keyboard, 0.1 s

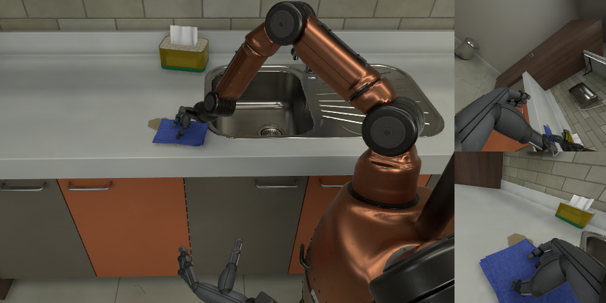R -155 749 951, -53 83 -15, -28 -1 96, 29, tips 13 10 104, 13 68 105, 5 37 63, -8 34 56. L -24 552 375, -6 -17 98, 96 -26 1, 81, tips 13 10 103, 18 -89 104, 3 -89 105, -11 -90 102. Camera 1665, 1 66 75, 100 -1 0

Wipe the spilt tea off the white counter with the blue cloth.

R> a12 w10 q1 index 0 0 -1
